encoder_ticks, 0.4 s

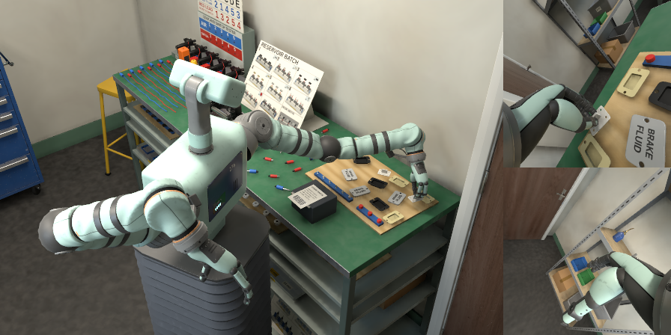R joints 43 127 -11 98 150 -94 41, 356 -433 504, 0 0 -100, 100 0 0, 81, tips 13 -10 103, 18 89 104, 3 90 105. L joints 38 44 23 48 91 -108 -37, 519 518 66, 0 0 -100, -73 68 0, 2, tips 13 -32 105, 20 -47 105, 5 -46 105. Torso joints 309. Base. Camera 746 -977 1284, -40 69 -60, 88 48 -4
2543,3495,1927,3161,3759,983,2510,81,13,-10,103,18,89,104,3,90,105,2485,2548,2310,2595,3086,820,1622,2,13,-32,105,20,-47,105,5,-46,105,309,0,0,2048

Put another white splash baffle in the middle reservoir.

2544,3495,1926,3161,3759,983,2510,81,13,-10,103,18,89,104,3,90,105,2475,2552,2313,2622,3099,805,1653,0,13,-34,104,20,-47,105,5,-45,105,309,0,0,2048
